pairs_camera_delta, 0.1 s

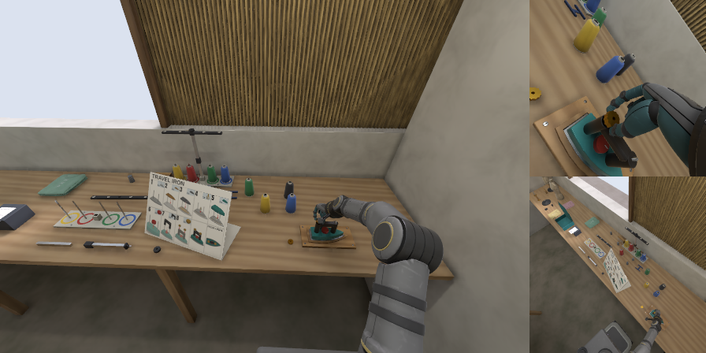R 240 190 876, 0 79 61, -22 -59 77, 4, tips 2 27 105, 24 51 105, 5 38 57. Base. Camera 1575, 0 -81 -59

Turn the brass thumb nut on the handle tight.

position x=+0 y=+0 z=+0 grip=-4 thumb thumb_x=+11 thumb_y=+11 thumb_z=-2 index index_x=-7 index_y=-11 index_z=-5 middle middle_x=+0 middle_y=+0 middle_z=+0 | base forward=+0 left=+0 turn_left=+0.0
